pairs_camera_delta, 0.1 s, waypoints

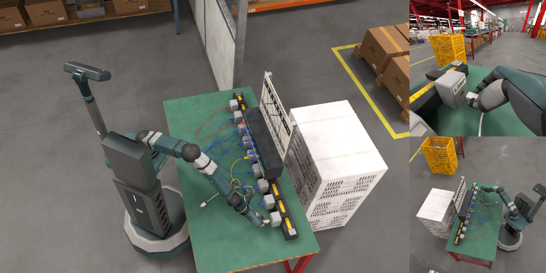R 334 478 1928, 67 30 68, 28 75 -60, 7, tips 17 31 125, 16 60 125, 7 45 63. Base. Camera 1874, -2 -60 -80

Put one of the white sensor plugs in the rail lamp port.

position x=-1 y=+0 z=+0 rotation rx=-0.1 ry=+0.1 rz=+0.1 grip=-7 thumb thumb_x=+1 thumb_y=+8 thumb_z=-2 index index_x=+1 index_y=-6 index_z=-2 middle middle_x=+0 middle_y=-1 middle_z=+1 | base forward=+1 left=+0 turn_left=+0.0
